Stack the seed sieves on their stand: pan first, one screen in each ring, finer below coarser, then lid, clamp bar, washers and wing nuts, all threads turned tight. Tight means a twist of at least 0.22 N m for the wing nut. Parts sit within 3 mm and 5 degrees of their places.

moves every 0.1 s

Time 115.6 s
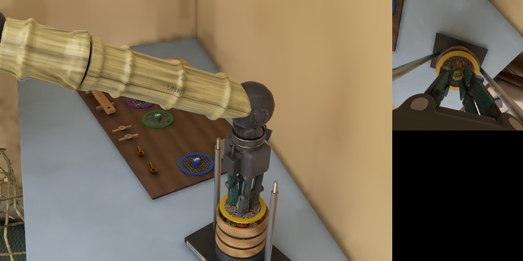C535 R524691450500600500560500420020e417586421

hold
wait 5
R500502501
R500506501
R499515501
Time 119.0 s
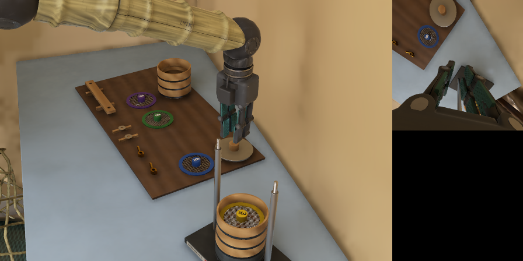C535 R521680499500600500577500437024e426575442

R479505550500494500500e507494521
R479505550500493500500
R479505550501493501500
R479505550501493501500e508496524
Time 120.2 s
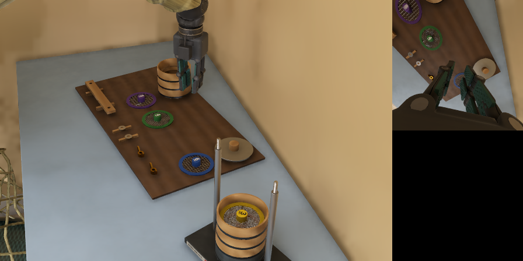C535 R496688565501600500593499462024e437570479

R479505549500493501500e506503535
R479506549500493500500e506504535
R479506550501493500500e505504536
R479505550501494500500e503504537
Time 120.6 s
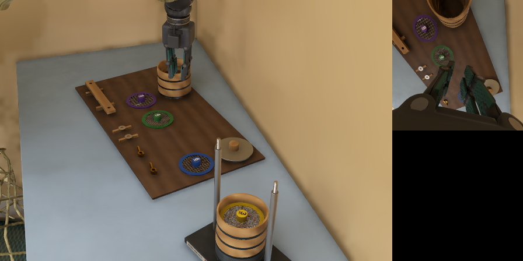C535 R487690587500600500596500472024e440571496

R480505550500494500500e502506538
R479506550500493500500e502507538
R479506550501493500500e501508539
R479506549501494500500e500509539
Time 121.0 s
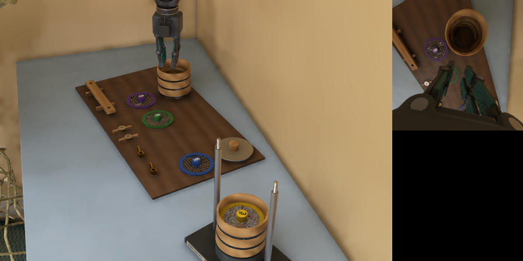C535 R479693609500600500598500482024e441574513

R481507547e499510538
R483510542500499500500e498511536
R487511534e498510530
R492509523e499508520
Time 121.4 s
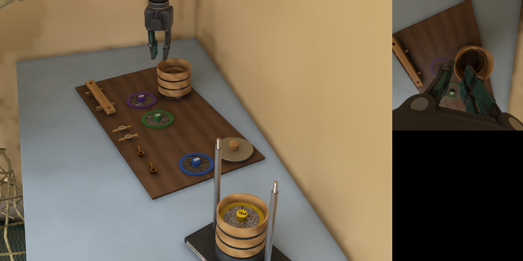C535 R472697628499600499599500485024e441579529

R496506512
R498503504
hold
hold
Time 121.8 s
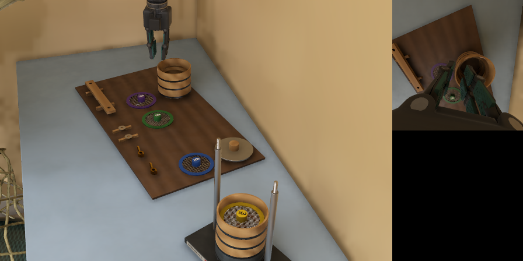C535 R471698631500600500599500485024e441580532

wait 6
R500500499
hold
hold
hold
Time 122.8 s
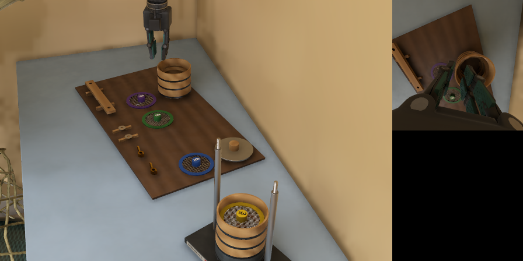C535 R471698631500600500599500485024e441580532

R499514498
R499527496500499499500
R500528498
R501519500
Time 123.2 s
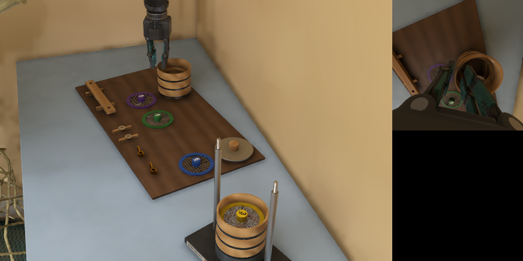C535 R471707630500600500599500486024e442584534

R500512500e504510500
R499508500e503507499
Re501502500
hold
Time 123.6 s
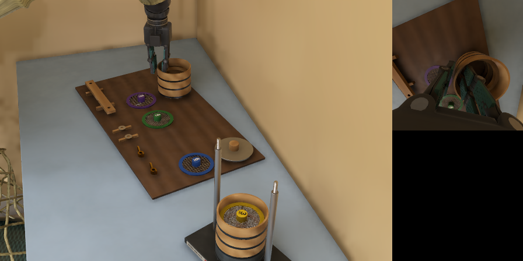C535 R471711630500600500599500486024e443586534

hold
R500500500500500500476
hold
hold
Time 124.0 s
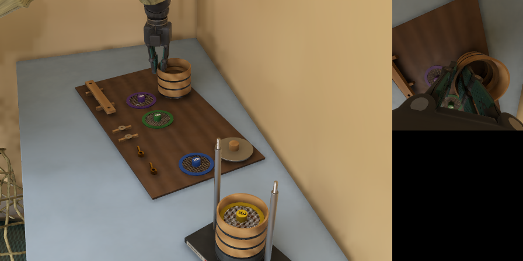C535 R471711630500600500599500486010e443586534

hold
hold
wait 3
R500492500
R500483498
